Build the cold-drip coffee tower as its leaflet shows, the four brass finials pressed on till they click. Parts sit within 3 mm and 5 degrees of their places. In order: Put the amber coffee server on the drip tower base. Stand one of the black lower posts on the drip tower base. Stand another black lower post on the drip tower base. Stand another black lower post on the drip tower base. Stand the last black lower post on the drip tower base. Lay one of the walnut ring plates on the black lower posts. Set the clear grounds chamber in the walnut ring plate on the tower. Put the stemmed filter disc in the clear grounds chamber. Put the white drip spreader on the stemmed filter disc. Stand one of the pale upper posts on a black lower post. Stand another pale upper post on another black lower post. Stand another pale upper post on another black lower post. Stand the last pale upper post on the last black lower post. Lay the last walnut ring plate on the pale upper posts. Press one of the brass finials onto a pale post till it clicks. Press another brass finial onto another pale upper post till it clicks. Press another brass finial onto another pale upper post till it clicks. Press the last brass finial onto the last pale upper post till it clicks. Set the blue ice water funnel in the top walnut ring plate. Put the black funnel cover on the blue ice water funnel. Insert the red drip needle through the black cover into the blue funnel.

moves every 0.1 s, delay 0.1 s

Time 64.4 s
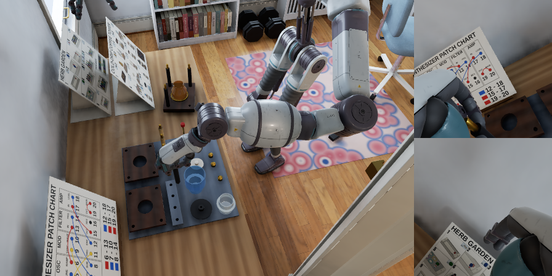C553 R392677541500600501409500460119t521486652i530630654m506630655e461648654 L474730397495600498593505538003t524459633i527427635m509444579e615692415

L502475555e501496498
L502479557500502499500
L502483558500502500500
L502488560501503500500
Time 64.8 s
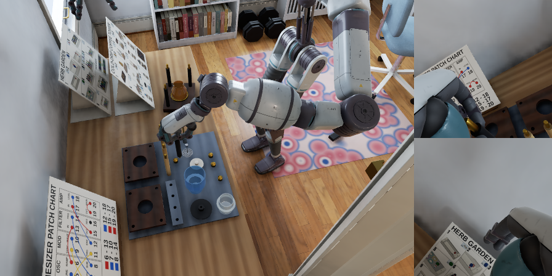C553 R392677541500600501409500460119t521486652i530630654m506630655e461648654 L475721419495600497593506535003t524459633i527427635m509444579e615692415

L502493561
L502497561501502499500
L502502560500502500500
L502506559500502500500
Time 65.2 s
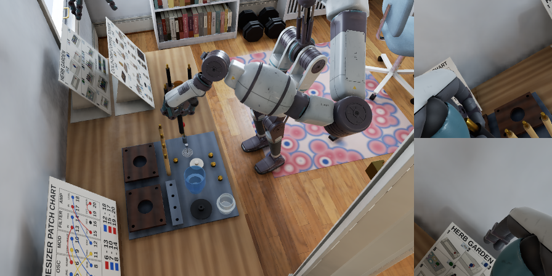C553 R392677541500600501409500460119t521486652i530630654m506630655e461648654 L476720443494600498594506533003t524459633i527427635m509444579e610697418

L502510559500502500500
L501514559500502500500e482519513
L501518558500502500500
L501521556500502500500
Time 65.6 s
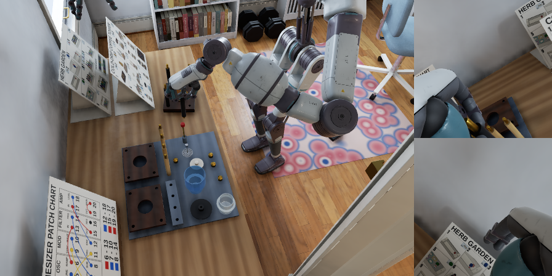C553 R392677541500600501409500460119t521486652i530630654m506630655e461648654 L477725467494600497595507530003t524459633i527427635m509444579e604705423

L502524555
L502528553500502500500
L502530552500502500500
L502533550500502500500
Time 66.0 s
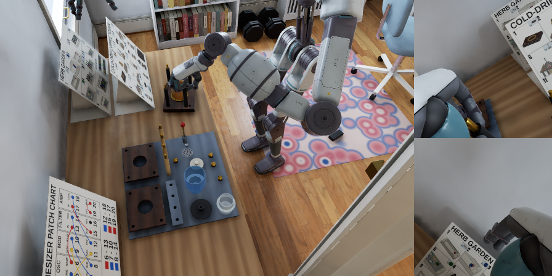C553 R392677541500600501409500460119t521486652i530630654m506630655e461648654 L478735488494600497596507528003t524459633i527427635m509444579e598716433

L501534549e490526525
L501534545500502500500e492523524
L501531538e495520522
L501526529e498517518
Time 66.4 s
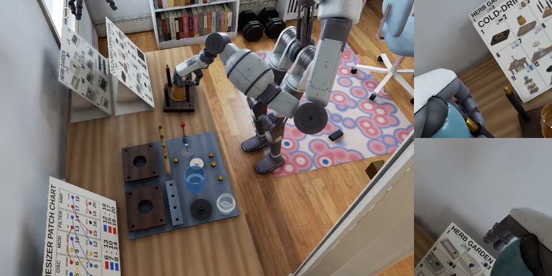C553 R392677541500600501409500460119t521486652i530630654m506630655e461648654 L479749507494600497596507526003t524459633i527427635m509444579e594725443

L501519521e499512513
L500512512
hold
hold
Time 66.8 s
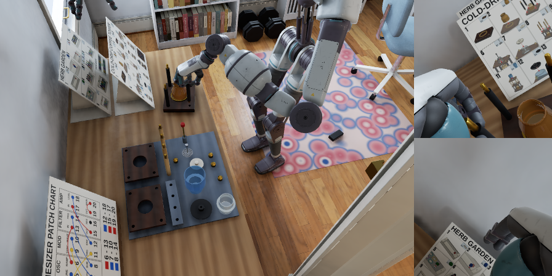C553 R392677541500600501409500460119t521486652i530630654m506630655e461648654 L479754513494600498596507526003t524459633i527427635m509444579e593729447

L501500500500501501500
hold
hold
L500508500
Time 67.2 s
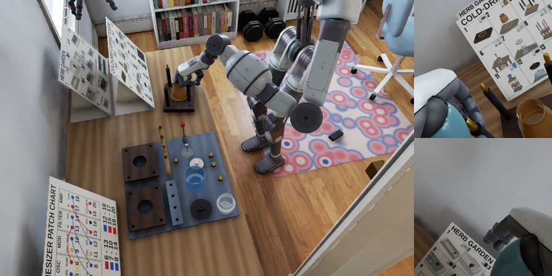C553 R392677541500600501409500460119t521486652i530630654m506630655e461648654 L479754513493600498596508525003t524459633i527427635m509444579e594729446

L501515501501500499500
L501516501
L500510500
L500509499
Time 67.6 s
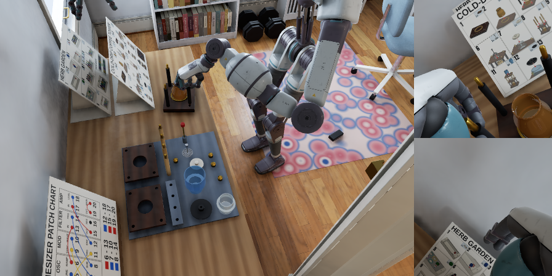C553 R392677541500600501409500460119t521486652i530630654m506630655e461648654 L479759513494600498597507525003t524459633i527427635m509444579e596730447

L500509500
L500506500
hold
L500501500t504485493m500500499
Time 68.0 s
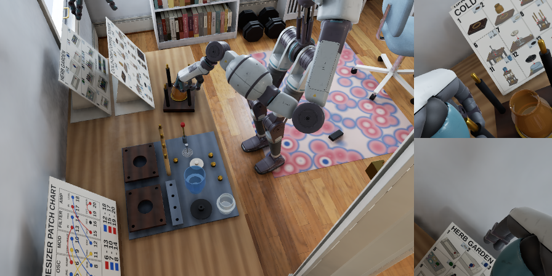C553 R392677541500600501409500460119t521486652i530630654m506630655e461648654 L479762513494600498597507525003t524459633i527427635m509444579e597731448

hold
hold
hold
L500502500
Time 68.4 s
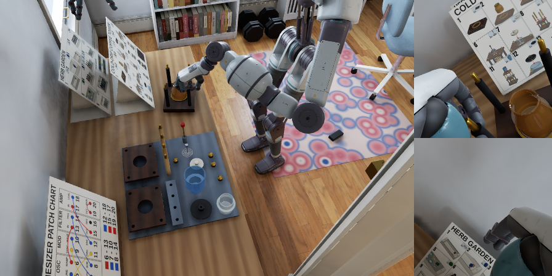C553 R392677541500600501409500460119t521486652i530630654m506630655e461648654 L479762513494600498597507525003t525459633i527427635m509444578e597731448

L500505500t503488495i502511494
Lt501496498i501504498
Lt500501500i500500501
Li500499500
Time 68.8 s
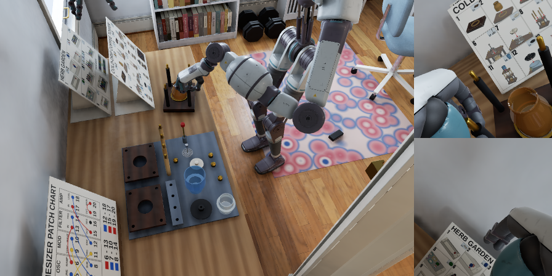C553 R392677541500600501409500460119t521486652i530630654m506630655e461648654 L479763513494600498597507525005t525461633i527426636m509444578e597731448

Lt500501500
Li500499499
Lt500503500i499497500
Lt500507501i499492499m500501504
Lt500507500i499492499m500500507
Lt500503500i499496500m500500507
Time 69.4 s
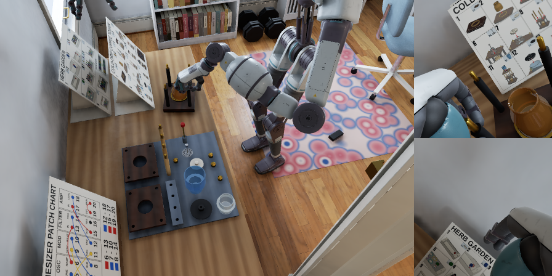C553 R392677541500600501409500460119t521486652i530630654m506630655e461648654 L479763513494600498597507525012t524465634i526420635m509445580e597731448

Lt500499500m500500508
Lm500500507
Lm500501506
Lt500499500
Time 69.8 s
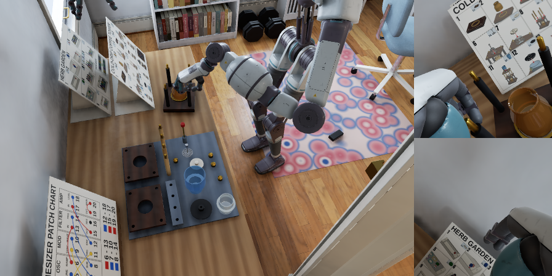C553 R392677541500600501409500460119t521486652i530630654m506630655e461648654 L479763513494600498597507525014t524466634i526418635m509445590e597731448

hold
L500499500
hold
hold
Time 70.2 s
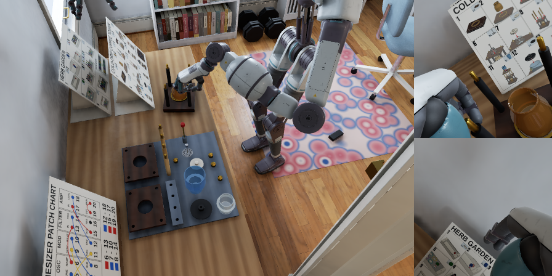C553 R392677541500600501409500460119t521486652i530630654m506630655e461648654 L479763513494600498597507525013t524466634i526418635m509446592e597731448

hold
L500488500
L500475500t500502500i500498500e490494495
L500458500t500506500i500495500e484490493
L500452499t500509500i499491500e480488493
